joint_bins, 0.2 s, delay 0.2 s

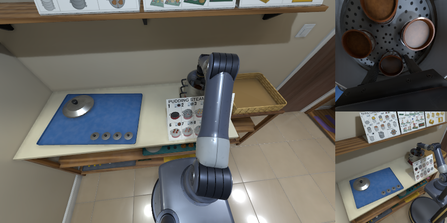R joints 13 61 52 0 67 24, 647 -138 954, 0 0 -100, -60 -80 0, 70. Torso joints 577. Base. Head -6 54. Camera 14 146 1593, 58 -6 -81, -10 -99 0

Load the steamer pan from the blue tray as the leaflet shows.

127 119 123 128 142 127 163 128 128 128 128 128 128
